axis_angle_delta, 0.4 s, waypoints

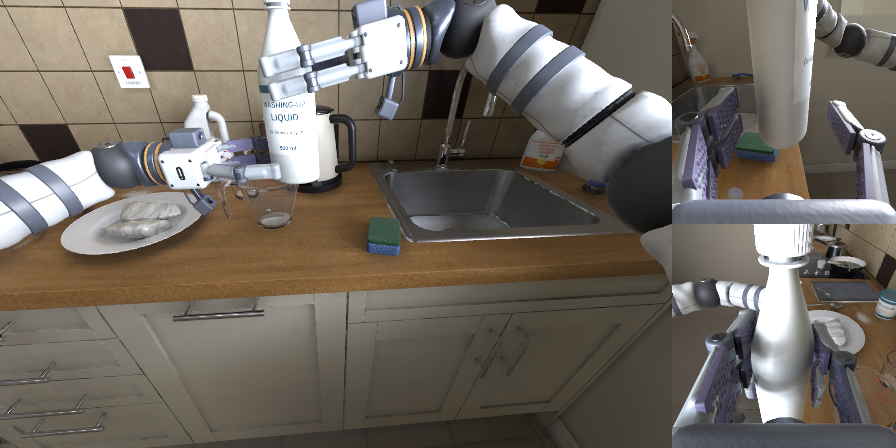R 471 32 309, -1 97 -23, 100 1 2, 48. L 474 55 200, -5 -100 2, -100 5 -2, 78. Camera 92 -7 321, 85 -6 -53, -7 -100 0

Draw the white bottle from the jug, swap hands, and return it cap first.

right position: -0.1 0.0 0.0; gripper: 3.9
left position: -0.2 -3.3 0.1; rotation: -0.13 -0.05 0.99 0.4
